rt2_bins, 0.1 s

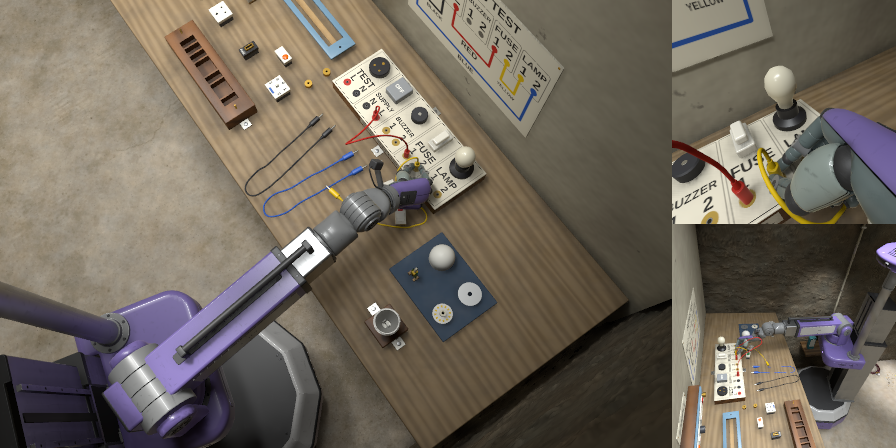R 722 260 53, 33 68 -65, 86 -51 -10, 0, tips 18 41 122, 17 62 122, 7 33 71, -8 29 64, -17 31 57. Base. Camera 428 -200 1391, 6 29 -96, 93 -37 -6

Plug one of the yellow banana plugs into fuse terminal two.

0 128 128 130 128 128 128 255 126 116 134 126 138 132 128 129 132 128 129 133 128 128 131 128 128 128
